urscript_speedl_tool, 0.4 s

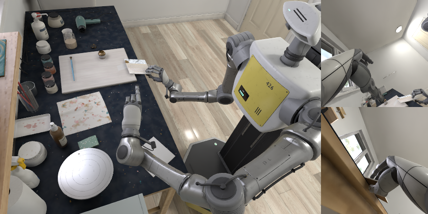R 3 928 1069, -96 0 29, 0 -100 0, 17, tips 15 32 134, 25 65 135, 7 64 135, -11 65 131. L -37 663 581, -1 37 93, 4 93 -37, 73, tips 9 10 133, 16 -111 135, 6 -47 80, -11 -43 72. Camera 927, 7 76 64, 100 -9 0

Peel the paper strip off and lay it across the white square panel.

speedl(in_tool([0.000, 0.000, 0.004, 0.00, 0.00, 0.00]), a=5) # right
rq_move(246) # right
set_thumb([0.001, 0.009, 0.000]) # right
set_index([0.000, -0.016, 0.000]) # right
set_middle([0.000, -0.016, 0.000]) # right
set_ring([0.000, -0.016, 0.000]) # right
speedl(in_tool([0.000, 0.000, 0.000, 0.00, 0.00, 0.00]), a=5) # left
rq_move(76) # left
set_thumb([0.000, 0.000, 0.000]) # left
set_index([0.000, 0.000, 0.000]) # left
set_middle([0.000, 0.000, 0.000]) # left
set_ring([0.000, 0.000, 0.000]) # left
